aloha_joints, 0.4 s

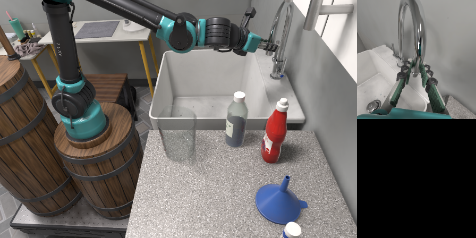R joints 6 12 116 54 45 -62, 952 36 546, 75 50 -42, 55 -83 -1, 22. Camera 724 -780 961, -11 73 -68, 99 8 -7
[0.096, 0.216, 2.016, 0.934, 0.793, -1.084, 0.19]

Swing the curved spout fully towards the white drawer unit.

[0.096, 0.218, 2.017, 0.929, 0.782, -1.081, 0.43]
